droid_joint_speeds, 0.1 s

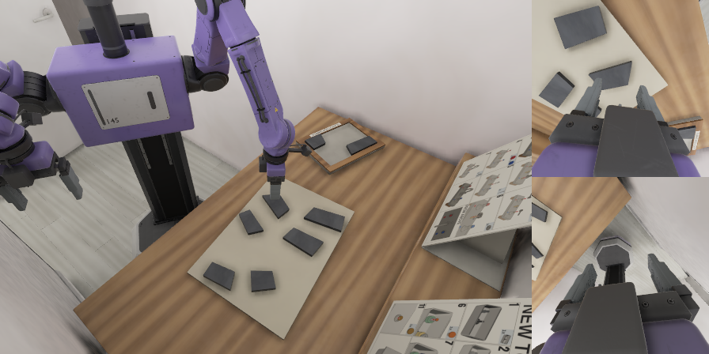R joints 159 26 37 105 -8 -90 68, 446 -155 1073, 0 0 -100, 0 -100 0, 94. L joints 155 2 -21 128 22 -33 -128, 377 361 863, 0 1 -100, -97 26 0, 64. Torso joints 686. Base. Camera 953 143 1564, -65 21 -73, 30 95 2

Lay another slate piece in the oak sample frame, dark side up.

[0.00, 0.00, 0.00, -0.01, 0.00, -0.01, 0.00, 0.00, -0.26, -0.29, 0.48, -0.50, 0.10, -0.28, 0.28, 0.32, -0.002, 0.000, 0.000, 0.00]
